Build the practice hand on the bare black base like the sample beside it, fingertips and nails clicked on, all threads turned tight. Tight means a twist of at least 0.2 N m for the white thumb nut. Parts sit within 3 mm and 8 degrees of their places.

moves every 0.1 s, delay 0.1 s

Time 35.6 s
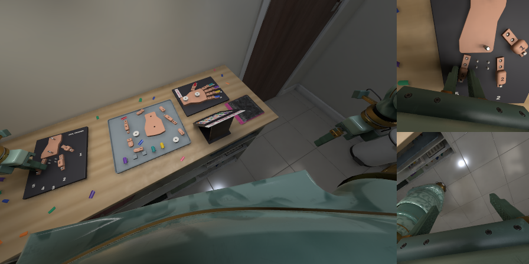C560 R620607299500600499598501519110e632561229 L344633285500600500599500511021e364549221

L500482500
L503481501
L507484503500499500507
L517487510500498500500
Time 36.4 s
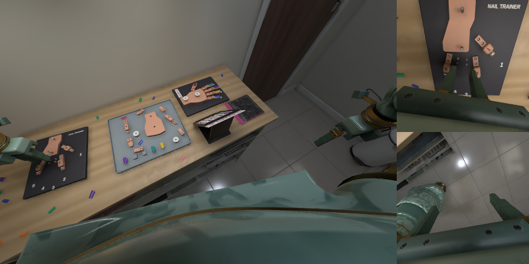C560 R620607299500600499598501519110e632561229 L359622293500600500599500517028e364548225

L554500533500493500500
L555500533500493500500
L555500533500493499500
L555500533500493499500
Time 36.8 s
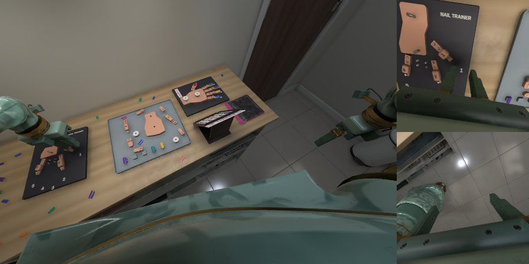C560 R620606299500600499598501519110e632560229 L382622307500600500596500527028e368554239

L554501533500493500500
L554503533500494500500
L552505532501494500500
L544511527501494500500
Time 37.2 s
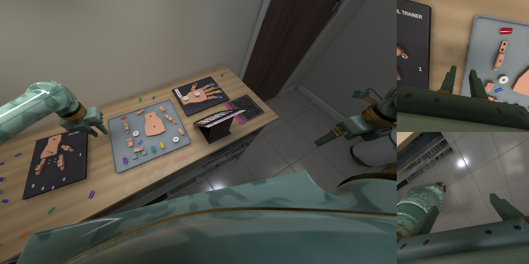C560 R620607299500600499598501519110e632560228 L405623321500600499593500536028e378560257

L535515521500496500500
L522512512500498500500
L511505506
L503502502501499499500
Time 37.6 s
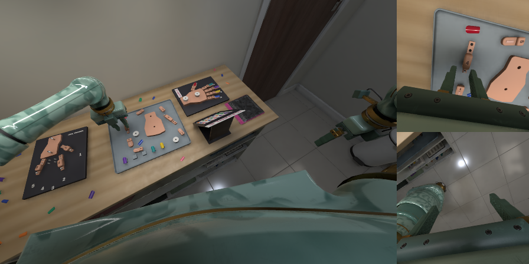C561 R620607299500600499598501519110e632560228 L418628328499600499591501541028e385564265

hold
hold
hold
L500503500
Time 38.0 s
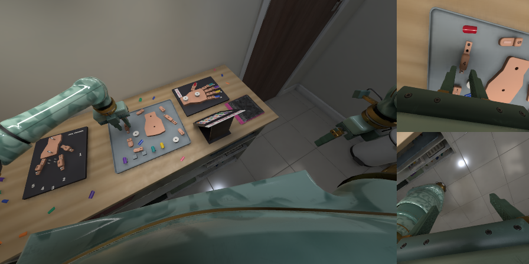C560 R620607299500600499598501519110e632560228 L418628329500600500591500541028e385564265

L500506501
L500507501500501500500
L499507500
L499507500
